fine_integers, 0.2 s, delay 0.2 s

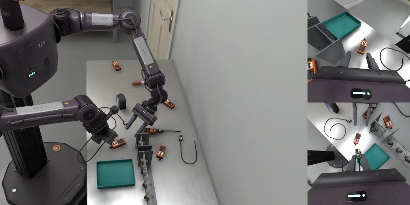R 501 -39 182, -5 41 -91, 100 -4 -8, 17. L 522 131 67, -21 -71 -67, -97 23 6, 48. Base. Camera 947 -663 1182, -28 65 -71, 87 48 10
50110,-3900,18211,-20224,-19025,-3521,1689,52190,13145,6701,15010,-18463,5982,4796,0,0,0

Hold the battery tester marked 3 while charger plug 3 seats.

49757,-5403,17968,-19710,-21388,-2825,0,51740,12272,5184,12387,-20501,5193,4796,2,-4,0
